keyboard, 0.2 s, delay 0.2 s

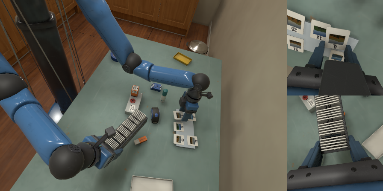R -50 604 230, 37 79 49, 79 0 -61, 62. L 279 717 452, -2 100 -8, -3 8 100, 49. Base. Camera 773, 8 79 61, 99 -11 0

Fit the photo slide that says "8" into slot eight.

R> x10 L> a15 r16 s21 k5 q18 j7 x6
